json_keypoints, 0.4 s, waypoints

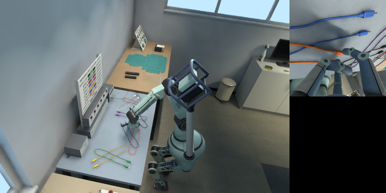R 360 61 27, -2 -40 -91, -3 -91 41, 32, tips 0 27 108, 19 11 147, -20 11 147. Base. Camera 212 1174 1236, 6 -79 -61, -98 -16 10
{"arm": {"points": [362.9, 109.8, 136.6, 360.8, 85.0, 16.3, 359.2, 37.5, 37.4], "thumb": [0.0, 26.8, 107.6], "index": [19.4, 11.2, 146.8], "middle": [-19.8, 11.2, 146.9]}, "base": [0.0, 0.0, 0.000]}

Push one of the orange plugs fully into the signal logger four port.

{"arm": {"points": [363.3, 110.1, 119.4, 361.1, 85.3, -0.8, 359.0, 38.1, 20.2], "thumb": [0.0, 26.5, 106.4], "index": [19.5, 11.9, 147.0], "middle": [-19.4, 11.6, 147.0]}, "base": [-0.4, 0.0, 0.000]}
